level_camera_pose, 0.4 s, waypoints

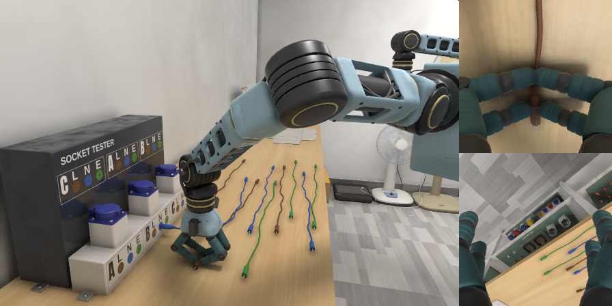R 559 147 1110, 0 100 0, -81 0 -59, 112, tips 19 -66 131, 19 66 131, -19 66 131, -19 -66 131. L -57 424 647, 1 100 2, 95 0 -32, 0, tips 19 5 109, 19 -7 109, -19 -11 108, -19 10 108. Base. Camera 416, 0 26 97, 100 0 0
R640537528500600500419500441112t500500500i500500500m500500500r500500500 L486606412501600502595500468000t500500500i500500500m500500500r500500500 B500500500

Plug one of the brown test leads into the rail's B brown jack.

R640537527 L485600413501600501591499458000t500492493i500514489m500513491r500487491
